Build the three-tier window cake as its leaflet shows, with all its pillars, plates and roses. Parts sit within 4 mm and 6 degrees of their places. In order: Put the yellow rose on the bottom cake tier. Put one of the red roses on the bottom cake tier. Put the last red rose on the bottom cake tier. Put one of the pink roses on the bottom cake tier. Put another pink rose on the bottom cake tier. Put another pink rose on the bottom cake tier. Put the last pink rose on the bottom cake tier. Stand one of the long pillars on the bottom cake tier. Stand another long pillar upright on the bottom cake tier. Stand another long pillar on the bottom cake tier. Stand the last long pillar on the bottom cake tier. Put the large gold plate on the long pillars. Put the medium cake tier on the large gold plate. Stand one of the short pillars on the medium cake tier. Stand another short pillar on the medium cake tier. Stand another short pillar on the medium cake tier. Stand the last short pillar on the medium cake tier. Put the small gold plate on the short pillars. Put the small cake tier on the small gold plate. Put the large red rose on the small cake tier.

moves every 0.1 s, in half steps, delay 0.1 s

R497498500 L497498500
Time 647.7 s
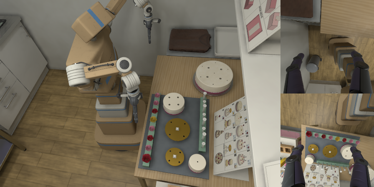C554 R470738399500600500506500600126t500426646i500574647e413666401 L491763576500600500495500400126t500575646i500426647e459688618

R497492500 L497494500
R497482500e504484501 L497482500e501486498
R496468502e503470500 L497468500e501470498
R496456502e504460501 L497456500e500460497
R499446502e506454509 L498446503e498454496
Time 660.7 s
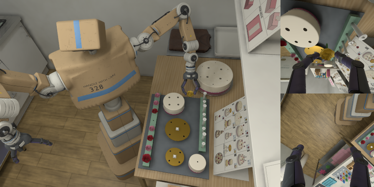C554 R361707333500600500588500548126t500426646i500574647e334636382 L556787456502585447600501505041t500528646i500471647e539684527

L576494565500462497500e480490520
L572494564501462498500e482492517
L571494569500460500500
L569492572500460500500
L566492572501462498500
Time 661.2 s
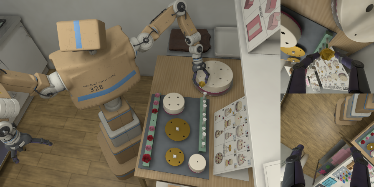C554 R361707333500600500588500548126t500426646i500574647e334636382 L579785477522585452590501544040t500528646i500471647e534682531

L563494575501462498500
L564494578501460498500
L559494577501462498500
L559496577501462498500
L558504576501466498500
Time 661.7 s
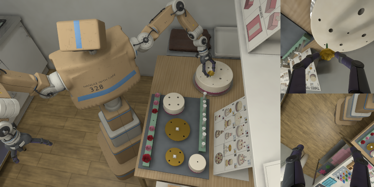C554 R361707333500600500588500548126t500426646i500574647e334636382 L595785496536585462571501570040t500528646i500471647e533682532

L553512573501474498500
L534520548501486498500
L516524525501494498500
L504516508
hold
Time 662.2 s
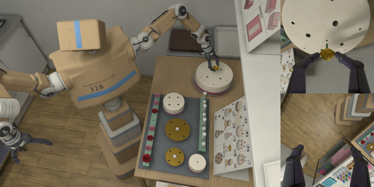C554 R361707333500600500588500548126t500426646i500574647e334636382 L604790507541585467562500579040t500528646i500471647e536688530

hold
hold
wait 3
L496496499
hold
hold
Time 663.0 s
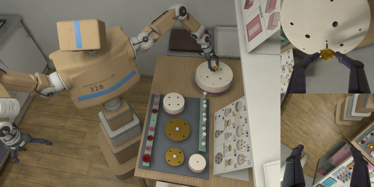C554 R361707333500600500588500548126t500426646i500574647e334636382 L604790507541585468562500579040t500528646i500471647e536688530

hold
L497504500
L498512499499498502500
L500514500
L499514502500500500500
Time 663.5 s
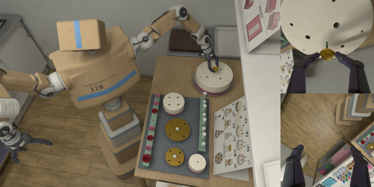C554 R361707333500600500588500548126t500426646i500574647e334636382 L604793507541585468561501579040t500528646i500471647e537690529

L497518500
L496524502e506520495
L497526500
L499522502
L497512500
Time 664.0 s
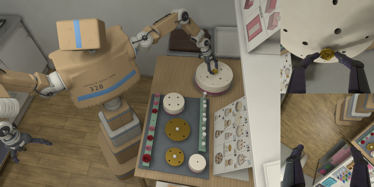C554 R361707333500600500588500548126t500426646i500574647e334636382 L604800507541585467561501579040t500529646i500471647e540695527

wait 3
L497498500t500494498i500509498
Lt500501500i500501500
Lt500502500i500498500
L497496500t500504500i500496500
Lt500510500i500490500
L497494500t500510500
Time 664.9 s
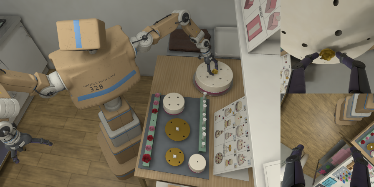C554 R361707333500600500588500548126t500426646i500574647e334636382 L604800507541585468561501579051t500534646i500466647e540695527

L497476500t500506500i500494500
L497454500t500501500i500498500
L494440495500502500500
L488434483498506499500
L474444455498516499500
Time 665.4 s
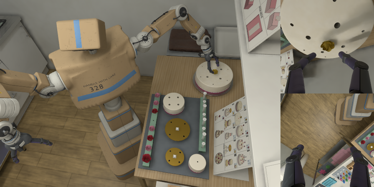C554 R361707333500600500588500548126t500426646i500574647e334636382 L603789505541585467563500578062t500540646i500461647e535687532

L461462428498526499500
L455482416498534499500
L454496415496536499500
L449506414496538499500
L449508419496538499500
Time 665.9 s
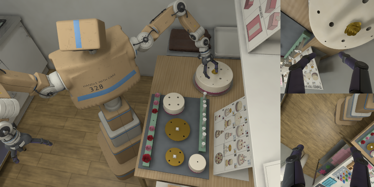C554 R361707333500600500588500548126t500426646i500574647e334636382 L590785480529584453585500553062t500540646i500461647e535683530

L444508418496538499500
L441508423496536499500
L435508426496536499500
L433508432498538499500e514518488
L428508433497538500500
